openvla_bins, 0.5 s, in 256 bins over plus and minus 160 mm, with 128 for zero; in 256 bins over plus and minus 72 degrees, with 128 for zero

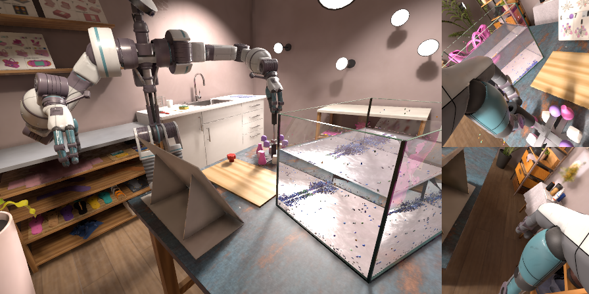R -508 21 691, 7 94 34, 47 27 -84, 119, tips 21 -14 152, 30 130 154, 6 130 155. L 278 -196 1043, 9 96 28, -15 -26 95, 15, tips 22 -38 153, 31 -74 154, 6 -74 154. Camera 470, -7 -94 -34

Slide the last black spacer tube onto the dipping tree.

128 128 128 128 128 128 255 128 128 128 128 128 128 128 128 128 129 136 129 129 128 128 1 128 128 128 128 128 128 128 128 128
